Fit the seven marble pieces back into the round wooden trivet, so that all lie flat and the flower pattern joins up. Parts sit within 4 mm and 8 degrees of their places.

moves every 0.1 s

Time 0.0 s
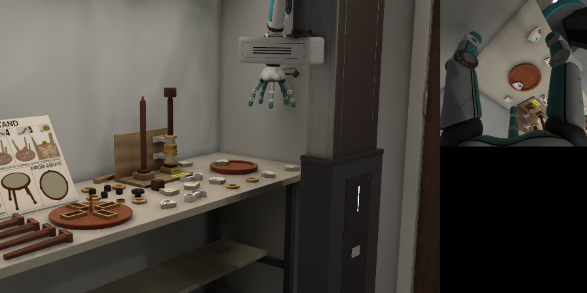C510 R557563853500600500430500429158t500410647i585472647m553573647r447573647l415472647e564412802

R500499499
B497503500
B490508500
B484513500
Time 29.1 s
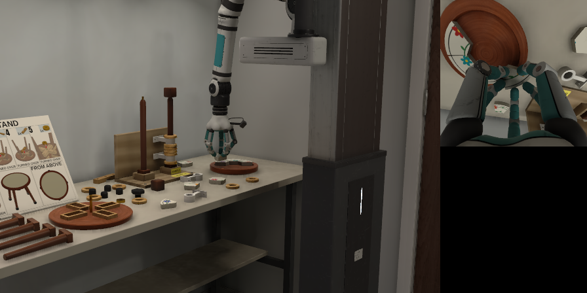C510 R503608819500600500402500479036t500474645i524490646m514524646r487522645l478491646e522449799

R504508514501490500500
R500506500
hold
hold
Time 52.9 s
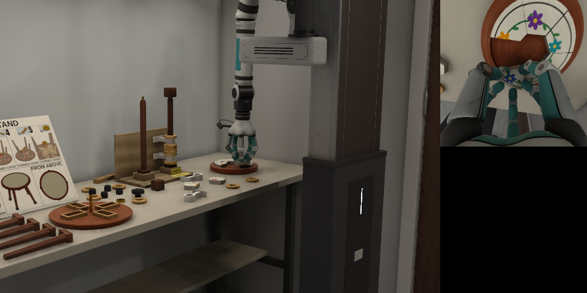C510 R525613818499600500598500519033t500476646i527490646m514518646r483521646l473494646e532449805

R500504500
R499504501
R500504501
R501505500
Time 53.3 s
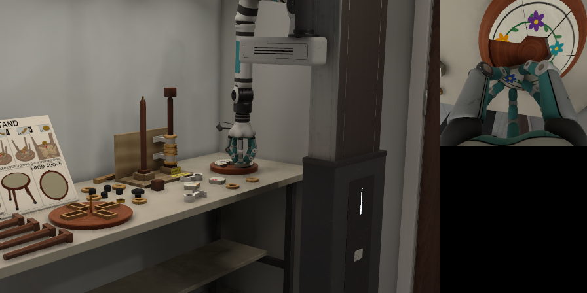C510 R525615818499600500598500519033t500476646i527490646m514518646r483521646l473494646e532451806

R502505499
R502503499
hold
hold
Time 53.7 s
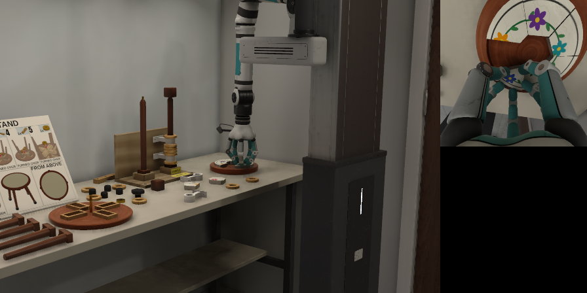C510 R525617818500600500598500519033t500476646i527490646m514518646r483521646l473494646e532453806

R501499499t500508496m492491494l513502495
Rt500503498i493503497m496496497r505495497l507500497
Rt500494500i502501500m503505500r499504500l498497500
Rt500488501i507499501m507511501r496509501l492495501
Rt500488501i508499501m508512501r495510501l491495501
Ri506498501m505508501l493497501
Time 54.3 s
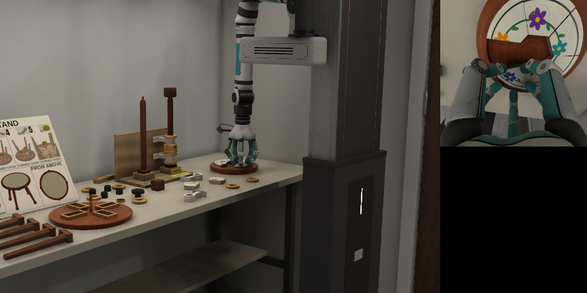C510 R525617818500600500598500519051t500465647i532490646m520526646r480527646l468490646e532453806

Rr498503500l497499500
hold
hold
R501498500
R501495500
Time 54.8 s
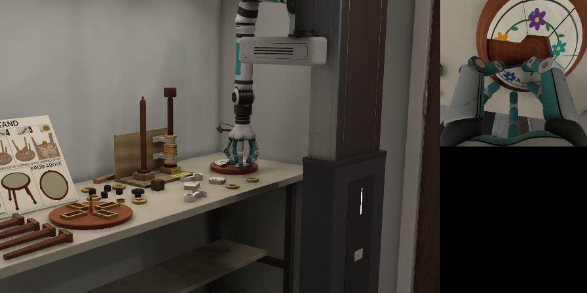C510 R525617818499600500598500519058t500463647i535489647m521530646r478530646l465489646e532453806

R501489499
R500485498
R498485496
R494489491
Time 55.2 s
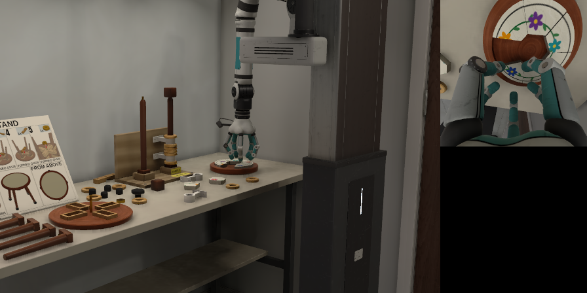C510 R524611817499600500598501519058t500463647i535489647m521530646r478530646l465489646e532448805

R486494480
R478498469500499499500
R472499460
R468499456
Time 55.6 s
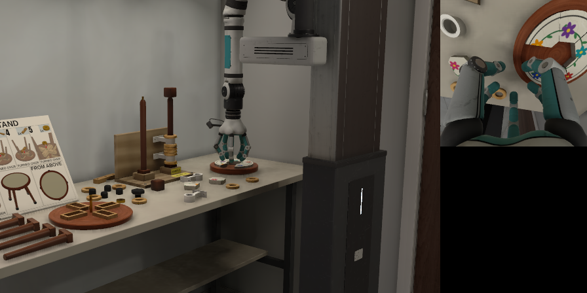C510 R514610802500600500598500520058t500463647i535489647m521530646r478530646l465489646e522446797

R467499455
R467499455
R467499455499499501500
R467499456
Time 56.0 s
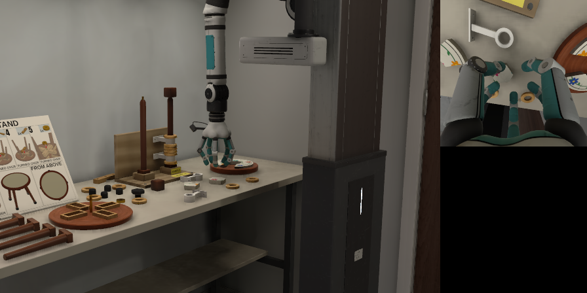C510 R499610782501600501598499521058t500463647i535489647m521530646r478530646l465489646e505446781

R466499456
R466499456
R468500457
R470502461499499501500
